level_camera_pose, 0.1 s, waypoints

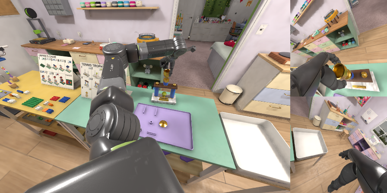R 504 232 -87, 0 100 0, 91 0 41, 96, tips 15 -12 123, 21 106 124, 4 106 125, -13 107 122, -28 104 102. L 153 351 631, 1 100 0, 24 -1 -97, 59, tips 15 -10 125, 24 -83 125, 7 -84 125, -10 -41 66, -21 -39 59. Base. Head 66 42. Camera 612, -1 68 73, 100 1 0
R626558228500600500591500541096t500500500i500500500m500500500r500500500l500500500 L538588408501600500524499403059t500500500i500500500m500500500r500500500l500500500 B500500500 E500500

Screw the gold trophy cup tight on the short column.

L538588408500600500553499415059r500500499
